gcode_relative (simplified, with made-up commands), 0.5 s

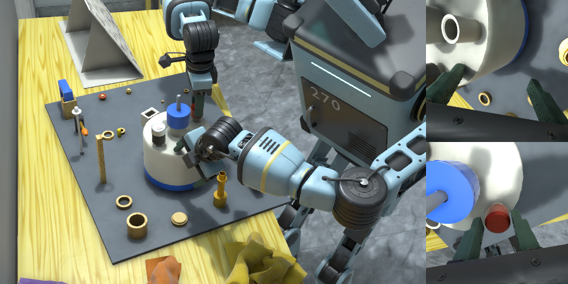R 336 -283 1011, 0 0 -100, -53 -85 0, 40. L 455 -179 948, -4 -54 -84, 8 84 -54, 90. Base. Camera 1127 541 1911, -54 -52 -67, -73 68 6

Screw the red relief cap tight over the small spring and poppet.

T1 G91 G1 X0.1 Y-0.1 Z-0.6 A-0.1 B0.1 C59.7 S39.9
T2 G91 G1 X0.0 Y0.0 Z0.0 A0.0 B0.0 C0.0 S90.0
